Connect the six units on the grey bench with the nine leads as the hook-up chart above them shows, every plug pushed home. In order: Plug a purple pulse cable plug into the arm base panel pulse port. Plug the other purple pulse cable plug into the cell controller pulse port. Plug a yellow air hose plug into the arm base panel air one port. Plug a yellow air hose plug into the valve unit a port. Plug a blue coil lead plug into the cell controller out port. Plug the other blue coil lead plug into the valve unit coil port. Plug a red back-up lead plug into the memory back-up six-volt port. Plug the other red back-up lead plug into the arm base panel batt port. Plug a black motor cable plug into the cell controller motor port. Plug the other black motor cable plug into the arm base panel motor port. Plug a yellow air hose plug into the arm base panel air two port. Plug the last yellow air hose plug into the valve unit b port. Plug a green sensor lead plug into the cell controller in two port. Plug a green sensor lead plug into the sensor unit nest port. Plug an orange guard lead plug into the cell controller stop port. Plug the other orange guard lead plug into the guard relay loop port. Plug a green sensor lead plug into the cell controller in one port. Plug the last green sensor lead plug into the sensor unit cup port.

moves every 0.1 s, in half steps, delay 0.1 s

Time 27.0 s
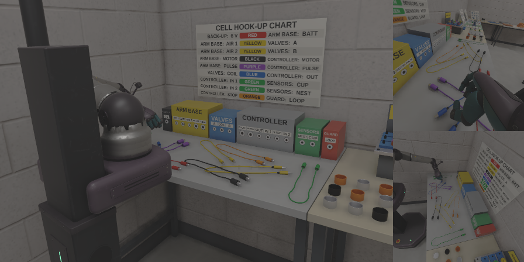C517 R451602598530587538578500437013t517527606i517567608m506544574r490540566l479539559e391531513

B502511507
B502511507
B503511507
B503511508
B503511507
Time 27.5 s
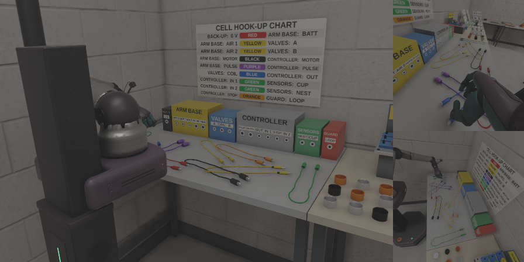C517 R444602603529587538579500439013t517527606i517567608m506544574r490540566l479539559e386531516

B502511507
B502510507
B502510507
B503510507
B503510507
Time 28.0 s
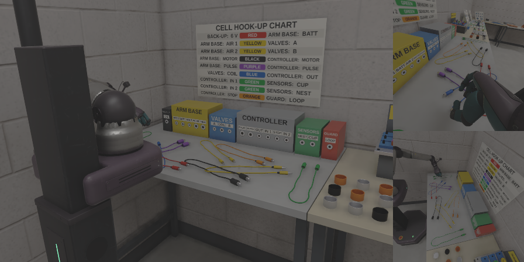C517 R436602608528587539581500441013t517527606i517567607m506544574r490540566l479539559e381531519

B503510507
B502509506
B502508505
B501508505
B502507505
